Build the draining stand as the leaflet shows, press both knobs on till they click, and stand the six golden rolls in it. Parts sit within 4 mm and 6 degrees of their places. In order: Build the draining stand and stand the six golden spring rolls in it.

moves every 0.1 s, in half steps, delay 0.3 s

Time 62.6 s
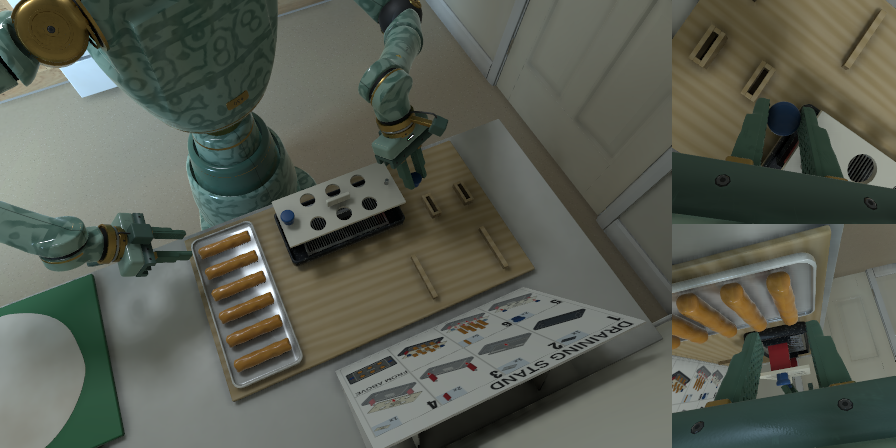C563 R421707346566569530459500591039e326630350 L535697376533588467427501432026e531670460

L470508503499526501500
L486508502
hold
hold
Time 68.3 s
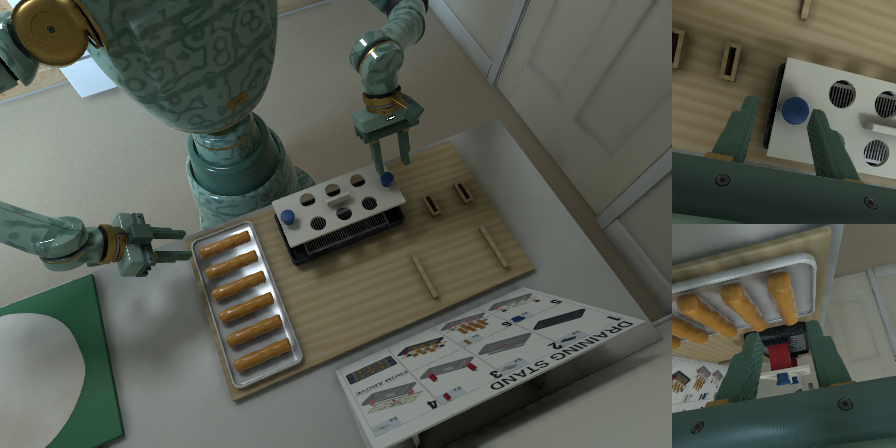C563 R421707346566569530459500591039e326630350 L526691381519589458408501460044e534668467

L591492555
L587494554
L576496548
L563498540
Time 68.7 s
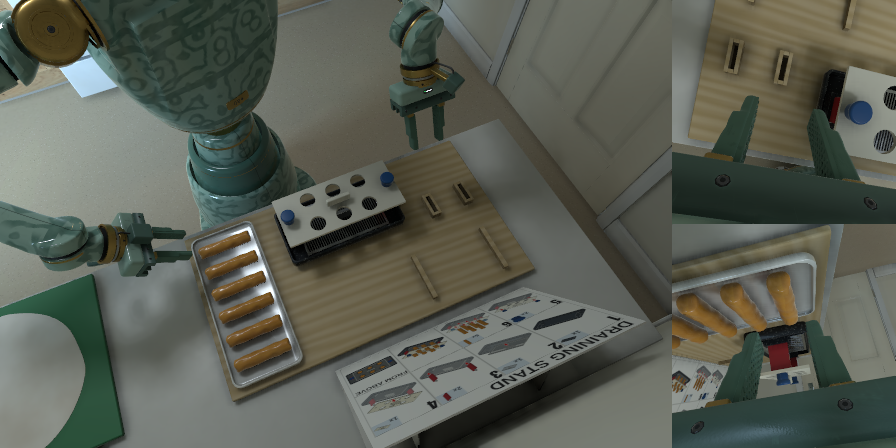C563 R421707346566569530459500591039e326630350 L544687392519589459408501460044e539664480

L543498526
L525496515500500500500
L511498509
hold
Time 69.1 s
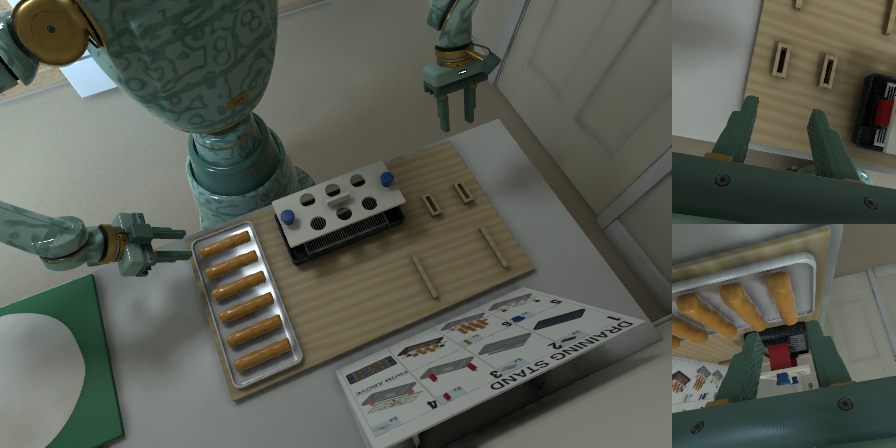C563 R421707346566569530459500591039e326630350 L559686402519589459408501460044e541661491

hold
hold
R504510504500500500497
R510524508500500500496
R517542509
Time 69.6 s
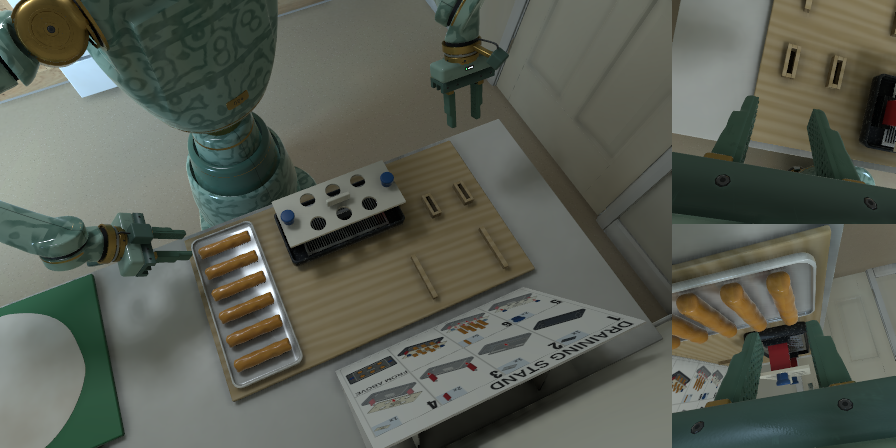C563 R421707346566569530459500591039e326630350 L561686403519589459408501460044e541661493

R521554511501502499497
R522552512
R518542511
R511528506
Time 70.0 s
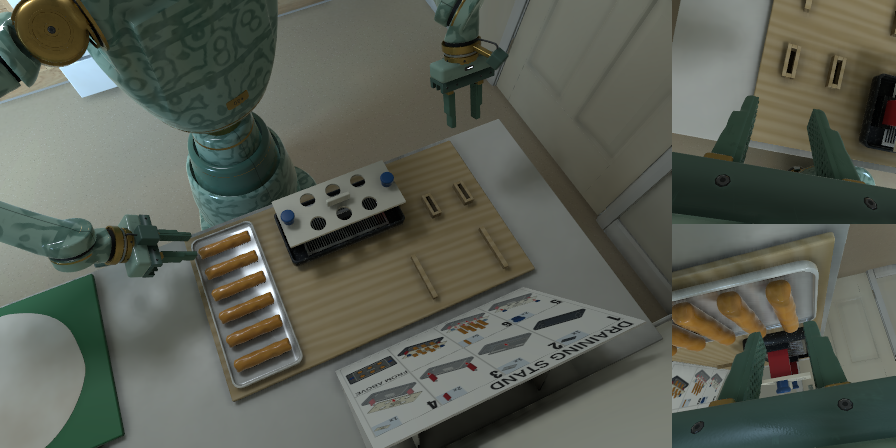C563 R423712348566569530459500591035e328634349 L561686403519589459408501460044e541661493

R507520505
hold
hold
hold
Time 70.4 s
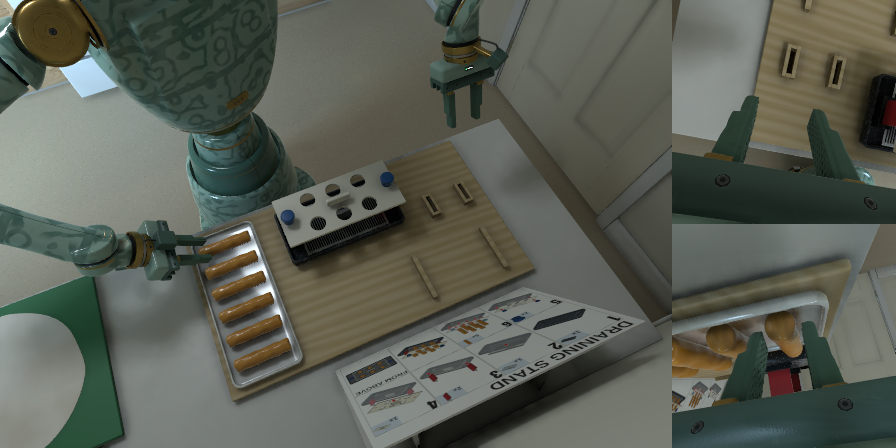C563 R427721350566569530460499592032e332642346 L561686403519589459408501460044e541661493

R500500500500500500497
R500500500500500500496
hold
R499498501500500500497
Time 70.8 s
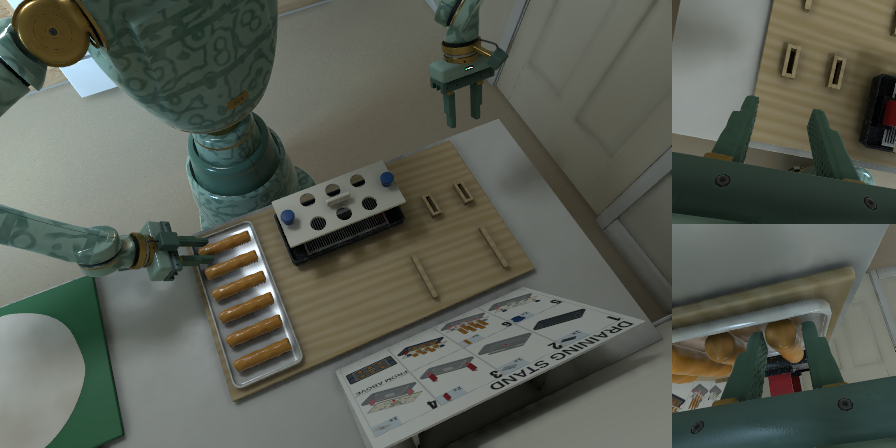C563 R428722350566569530460499592032e332642346 L561686403519589459408501460044e541661493

hold
R500498500500500500497
hold
hold
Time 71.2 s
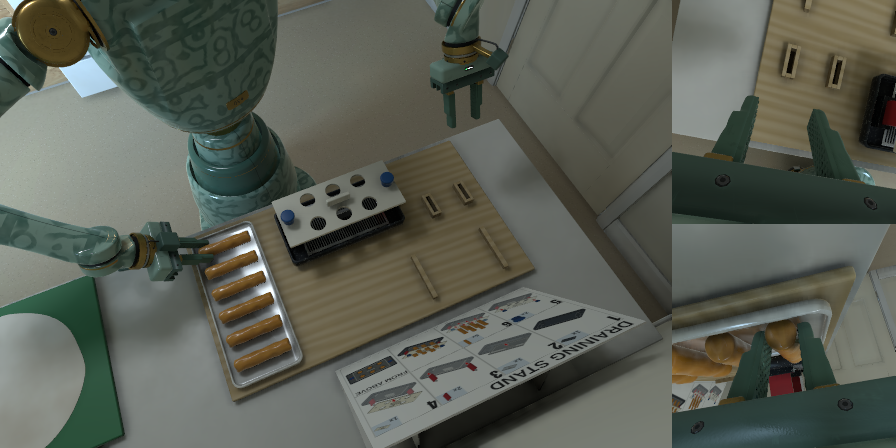C563 R428722350566569530460499592025e332643346 L561686403519589459408501460044e541661493

hold
R499500501500500500497
R499500501500500500496
R500500500500500500509
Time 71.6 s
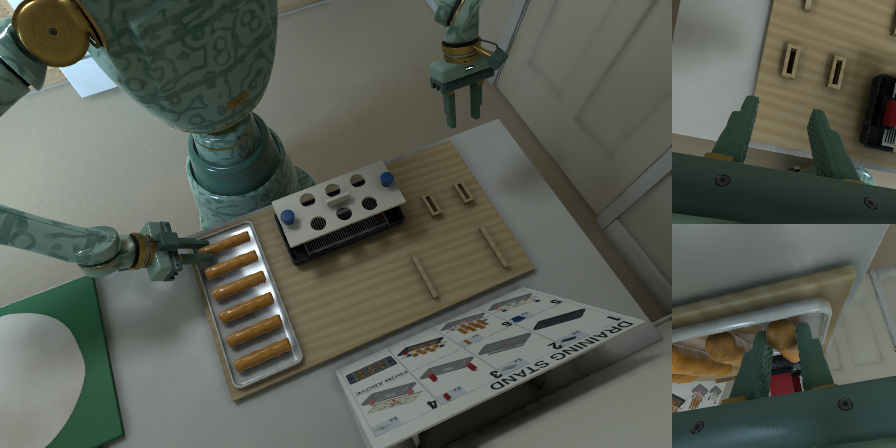C563 R428722350566569530460499592023e332642346 L561686403519589459408501460044e541661493

R500500500500500500497
R500498500500500500509
hold
hold
hold
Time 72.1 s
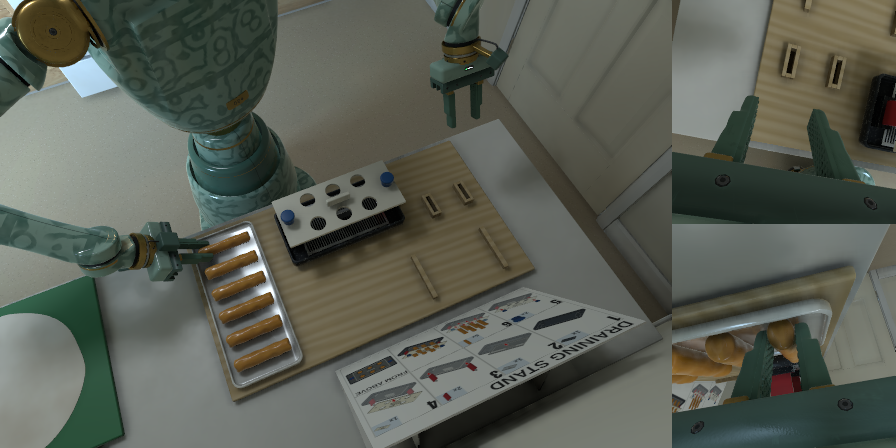C563 R428722350566569530460499592020e332643346 L561686403519589459408501460044e541661493

R500484503496496501500
R501464501490492501500
R507442502479482503500
R513426505467472505500
R522418507463466507500
